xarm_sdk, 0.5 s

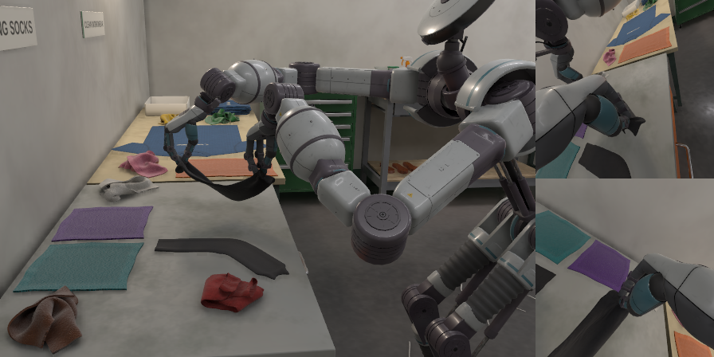R 893 -199 980, -1 0 -100, 100 -8 -1, 0, tips 22 52 151, 30 68 154, 6 67 153. L 657 -59 979, 0 0 -100, -50 86 0, 0, tips 21 -56 150, 30 -68 153, 6 -68 153. Base. Camera 817 1332 1394, -12 -95 -30, -99 12 1
right.set_servo_cartesian([892.9, -199.1, 980.4, -179.6, -0.1, 85.1])
right.set_gripper_position(0)
right.move_thumb(21.9, 52.4, 150.8)
right.move_index(30.1, 68.2, 154.1)
right.move_middle(6.2, 66.9, 152.5)
left.set_servo_cartesian([657.3, -59.0, 978.8, -179.9, -0.1, -149.7])
left.set_gripper_position(0)
left.move_thumb(21.4, -56.1, 149.8)
left.move_index(29.8, -67.7, 153.5)
left.move_middle(6.1, -68.4, 153.0)
base.move(0.0, 0.0, 0.0)

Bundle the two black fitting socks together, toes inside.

right.set_servo_cartesian([883.9, -101.6, 976.9, -179.5, 0.0, 85.1])
right.move_thumb(23.9, 69.5, 143.7)
right.move_index(29.2, 53.4, 148.1)
right.move_middle(5.8, 63.3, 150.4)
left.set_servo_cartesian([648.3, 39.2, 977.2, -180.2, -0.2, -149.7])
left.move_thumb(24.3, -70.2, 143.8)
left.move_index(29.4, -56.0, 148.9)
left.move_middle(5.8, -64.3, 150.9)
base.move(0.1, -0.1, 0.0)
